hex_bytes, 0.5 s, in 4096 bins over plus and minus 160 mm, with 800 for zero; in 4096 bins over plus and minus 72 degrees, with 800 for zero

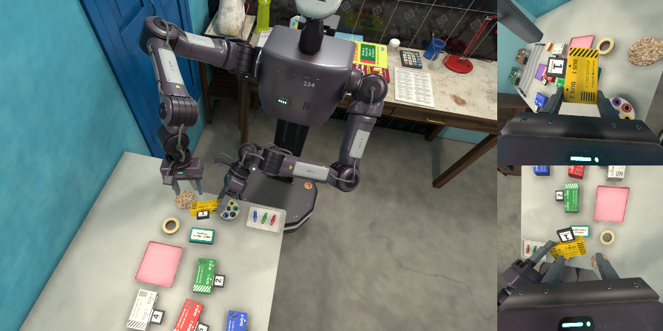R -163 754 397, 7 98 -20, -100 7 0, 60. L -76 855 397, -48 65 -58, -10 62 78, 60. Camera 1004, 2 84 55, 100 -3 0

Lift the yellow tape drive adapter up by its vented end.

83276386380080080073D8CE8D27917DD8438D18B1
